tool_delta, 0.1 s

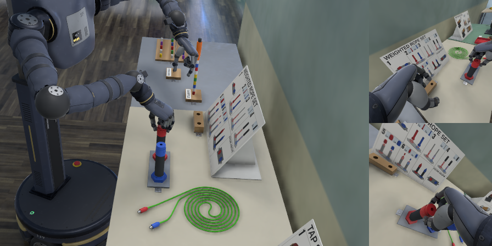R -6 873 1176, 0 100 0, 100 0 -8, 17, tips 15 25 124, 16 69 125, 6 45 63, -10 43 56, -22 42 51. L 59 781 1460, -23 88 -41, -86 0 50, 32, tips 14 -14 124, 15 -79 126, 6 -43 74, -10 -40 66, -22 -39 60. Base. Camera 1024, 5 58 81, 100 -9 0

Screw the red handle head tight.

R501500501500500502502t500498500i500502500m500499500r500500500l500500500 L500500500500500500499t500500500i500500500m500500500r500500500l500500500 B500500500
